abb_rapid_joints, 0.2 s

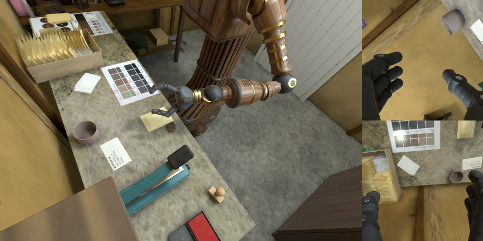R joints 108 -24 8 8 -115 -64, 664 44 475, 0 0 -100, 0 100 0, 126, tips 0 -75 145, 23 74 147, 0 74 147, -23 74 147. L joints -20 47 117 44 -3 -41, 566 326 182, 94 -34 -6, 18 63 -76, 60, tips 0 40 145, 23 -38 146, 0 -38 146, -23 -38 146. Torso joints 696. Camera 770 696 687, -40 -41 -82, -84 53 15
T_ROB_R: MoveAbsJ [108.4,-23.5,8.3,8.1,-115.0,-64.0], vmax, fine, tool0;
T_ROB_R: g_MoveTo 126.1;
T_ROB_R: Set_thumb [0.0,-75.3,145.1];
T_ROB_R: Set_index [23.0,73.6,146.7];
T_ROB_R: Set_middle [0.0,73.6,146.7];
T_ROB_R: Set_ring [-23.0,73.6,146.7];
T_ROB_L: MoveAbsJ [-19.6,47.2,117.5,44.1,-3.1,-41.0], vmax, fine, tool0;
T_ROB_L: g_MoveTo 59.8;
T_ROB_L: Set_thumb [0.0,39.7,144.7];
T_ROB_L: Set_index [23.0,-37.8,146.4];
T_ROB_L: Set_middle [0.0,-37.8,146.4];
T_ROB_L: Set_ring [-23.0,-37.8,146.4];
Set_torso [696.2];

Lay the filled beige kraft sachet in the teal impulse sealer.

T_ROB_L: MoveAbsJ [-16.4,43.8,117.4,41.4,-14.9,-34.7], vmax, fine, tool0;
T_ROB_L: g_MoveTo 59.5;
